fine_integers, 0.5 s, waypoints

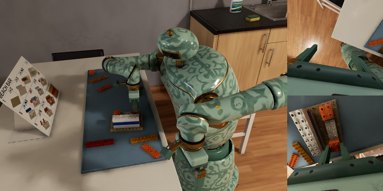R 383 -87 77, -1 0 -100, -27 -96 1, 30. L 352 433 194, 0 0 -100, 0 -100 0, 110. Base. Camera 590 838 792, -22 -80 -56, -95 29 -5
38349,-8741,7729,31077,-4212,-90,3043,35183,43275,19398,31413,-5,-16,11000,0,0,0

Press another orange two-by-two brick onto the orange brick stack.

38476,-8899,7482,31070,-4187,-121,0,35179,43277,19392,31409,-3,-8,11000,2,-7,-1
